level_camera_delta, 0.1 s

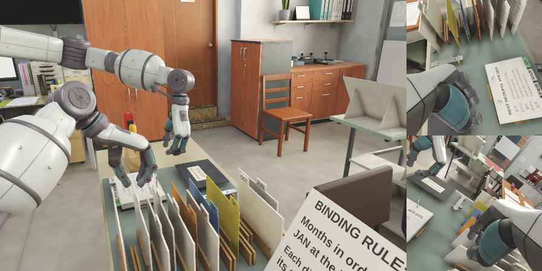R -190 371 686, 1 100 -1, 93 -1 36, 14, tips 21 41 153, 34 75 155, 9 75 155. L -138 420 1027, -43 86 28, -49 -49 72, 18, tips 21 -39 153, 30 -77 154, 6 -77 155. Base. Camera 1351, -1 34 94, 100 2 0

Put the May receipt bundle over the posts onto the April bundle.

R500517497500500500501t500500500 L500500500t500501500i500500500m500499500 B500500500
